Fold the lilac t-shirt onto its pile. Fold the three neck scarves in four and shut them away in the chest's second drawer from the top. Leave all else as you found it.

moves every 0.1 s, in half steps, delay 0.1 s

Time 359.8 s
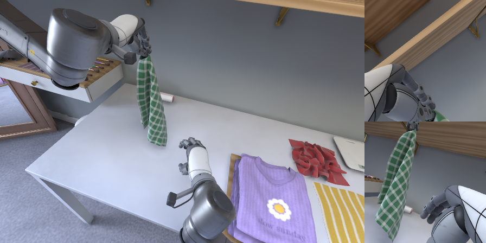C542 R511615332471576558516444581049t513518634i525583635m506583635r489584631e577617214 L479545378521576561476565428000t517458635i526446636m508445636r489448631e374498337

R478510496509524520500 L516502491t506456476
R476510497509524520500 L516502491t506456476e534516517
R476510497509524520500 L516500491t506456476e533516516
R478508496509524520500 L517500490t506456476
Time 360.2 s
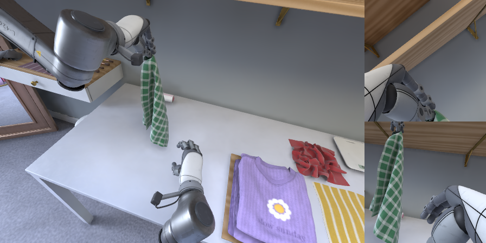C542 R508616332471567568540443572048t513518634i525583635m506583635r489584631e557632208 L482545377521576561476565428000t517458635i526446636m508445636r489448631e379497338

R478508496509524520500 L517502490t506456476
R477510499509522520500 L517500490t506456476
R477510499509522520500e420524530 L517500490t506456476
R477510499509524520500e421520534 L516502491t506456476
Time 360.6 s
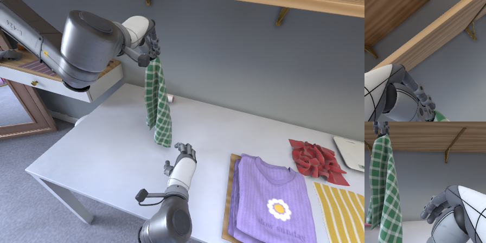C542 R504616333474557578561447559048t513518634i525583635m506583635r489584631e535641203 L486545376521576561476565428000t517458635i526446636m508445636r489448631e383497338

R476510500509524520500e434516545 L516502491t506456476
R475508503509522520500e457512557 L517502490t506456476
R476508505509522520500e472510567 L519500489t506456476
R479508505509524520500e477508571 L519500489t506456476
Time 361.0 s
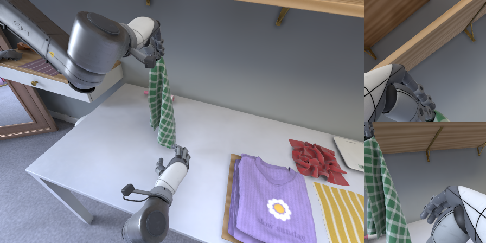C542 R499617334481548586578455543048t513518634i525583635m506583635r489584631e518644202 L489545375521576561476565428000t517458635i526446636m508445636r489448631e387496339

R478506503509524520500e479506574 L517500490t506456476
R478506503509522520500e478504577 L517500490t506456476
R477506506509522520500e478502579 L517500490t506456476
R477506506508524521500e478500582 L517500490t506456476
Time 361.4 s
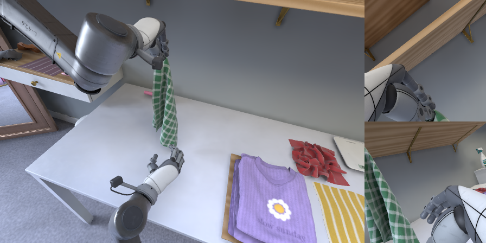C542 R495617336490539592591466524048t513518634i525583635m506583635r489584631e512645209 L492545374521576561476565428000t517458635i526446636m508445636r489448631e390496339

R476506505508524521500e464498577 L516500488t506456476
R476506505508522521500e461496572 L516500488t506456476
R477504506509522520500e467494578 L519500489t506456476
R477506506509524520500e470490582 L519502489t506456476
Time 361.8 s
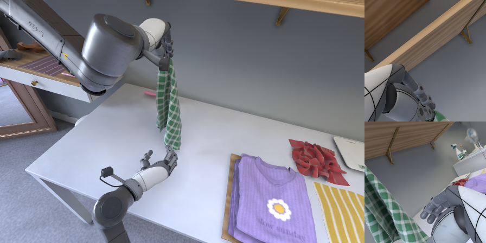C542 R491618338501531595598481505048t513518634i525583635m506583635r489584631e504645217 L496545373521576561476565428000t517458635i526446636m508445636r489448631e394496339

R477506506508524521500e471488584 L517502490t506456476
R482504506506518518500e476488576 L516502491t506456476
R485502503504514512500e483488566 L513502491t506456476
R492502499502508506500e491490553 L509500491t506456476
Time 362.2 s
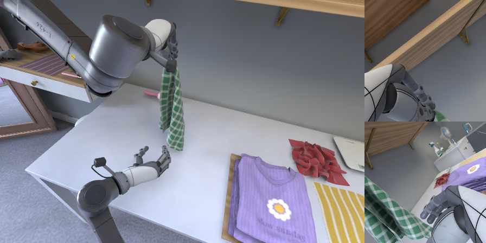C542 R487618340513526596599497487048t513518634i525583635m506583635r489584631e498644227 L499545373521576561476565428000t517458635i526446636m508445636r489448631e398495339

R496502498 Lt506456476
R499500498500500500500 Lt506456476
Lt506456476
Lt506456476
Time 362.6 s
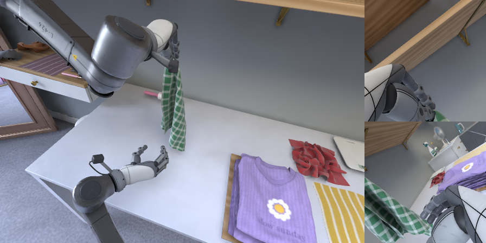C542 R486618340516526595599500483048t513518634i525583635m506583635r489584631e497643230 L500545372521576561476565428000t517458635i526446636m508445636r489448631e399495339

R499502496 Lt506456476
Lt506456476
R502500496 L506502491t506456476
Lt506456476
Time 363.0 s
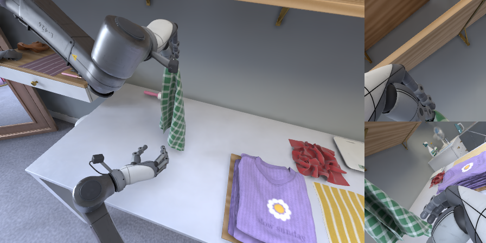C542 R486618340516526595599500483048t513518634i525583635m506583635r489584631e496643230 L500545372521576561476565428000t517458635i526446636m508445636r489448631e399495339

Lt506456476
Lt506456476
Lt506456476
Lt506456476
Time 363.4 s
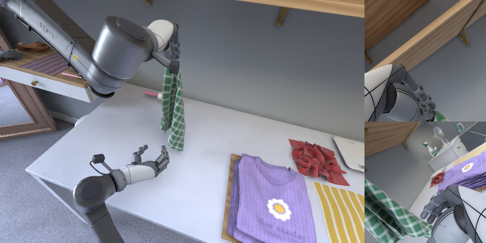C542 R487618340516526595599500483048t513518634i525583635m506583635r489584631e497643230 L500545372521576561476565428000t517458635i526446636m508445636r489448631e399495339

Lt506456476
Lt506456476
Lt506456476
Lt506456476
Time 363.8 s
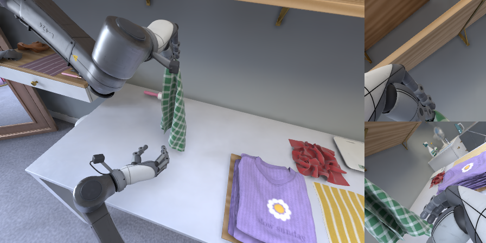C542 R487618340516526595599500483048t513518634i525583635m506583635r489584631e497643230 L500545372521576561476565428000t517458635i526446636m508445636r489448631e399495339

Lt506456476
Lt506456476
Lt506456476
Lt506456476
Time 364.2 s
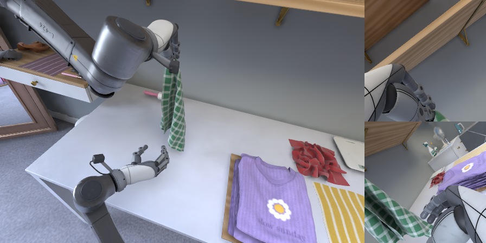C542 R487618340516526595599500483048t513518634i525583635m506583635r489584631e497643230 L500545372521576561476565428000t517458635i526446636m508445636r489448631e399495339

Lt506456476
Lt506456476
Lt506456476
Lt506456476
Lt506456476
Lt506456476
Lt506456476
Lt506456476
Lt506456476
Lt506456476
Lt506456476
Lt506456476
Re524492551 Lt506456476
Re550490570 Lt506456476
Re560486580 Lt506456476
R500502500t500501500i500499500m500499500r500499500e555482581 L504502495t506456476
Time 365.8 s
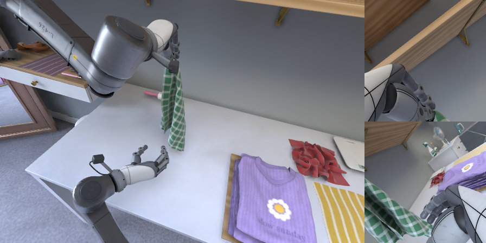C542 R486618340516526595599500483048t513518634i525583635m506583635r489584631e502643234 L500545372521576561476565428000t517458635i526446636m508445636r489448631e399495339

R499502506500502500500t501504500i500495500m500495500r500496500e534482569 Lt506456476
R498502511502504499500t501505500r500495500e508484553 Lt506456476
R497502517502506499500i500495500m500495500r500495500e501482556 Lt506456476
R499504526502510499500t500501500i500499500m500499500r500496500e504476568 Lt506456476
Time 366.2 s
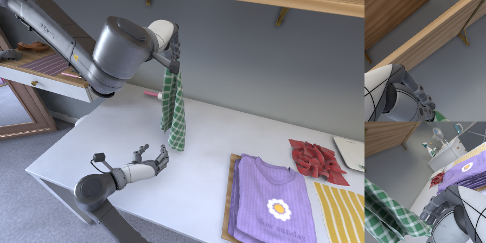C542 R487618341518525595598500482041t514522634i525579635m506579635r489580631e509641243 L500545372521576561476565428000t517458635i526446636m508445636r489448631e399495339

R499504530503510498500t501510498i499494499m500497499r500498500e506472577 Lt506456476
R500502532503510498500t500501500i500499500m500499500e506470577 Lt506456476
R499502530504510499500t500504500i500497500m500498500e503466574 Lt506456476
R499502530503510500500t499497501i500502501m500500501e501464570 Lt506456476
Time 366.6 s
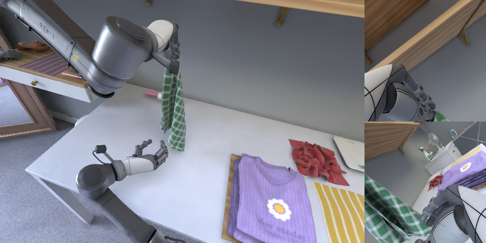C542 R487619348526522594596500474030t515528633i524574635m506576635r489577631e510637254 L500545372521576561476565428000t517458635i526446636m508445636r489448631e399496339

R501502529502508499500e505466565 Lt506456476
R505504528i500502500e505472553 Lt506456476
R510504527e505478538 Lt506456476
R513504525 Lt506456476
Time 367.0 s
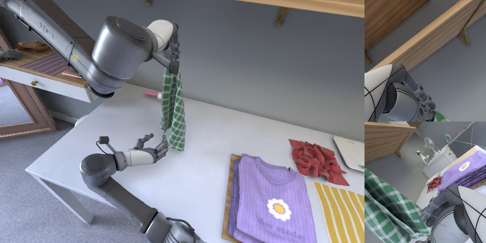C542 R488620355532520593595500468034t514526634i525576636m506576636r489577631e511632264 L500545372521576561476565428000t517458635i526446636m508445636r489448631e399495339

R513506525 Lt506456476
R513504528 Lt506456476
R510504527 Lt506456476
R510506527 Lt506456476
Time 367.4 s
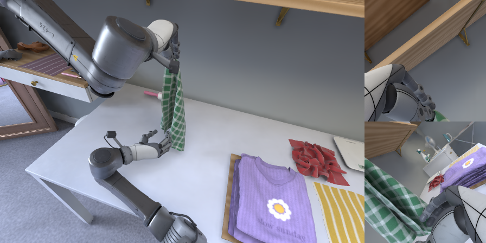C542 R491621362531521593595500468034t514525634i525576635m506576636r489577631e512631266 L500545372521576561476565428000t517458635i526446636m508445636r489448631e399495339

R509504520e490484524 Lt506456476
R506502513e487488519 Lt506456476
R502500506 Lt506456476
R500500500 Lt506456476
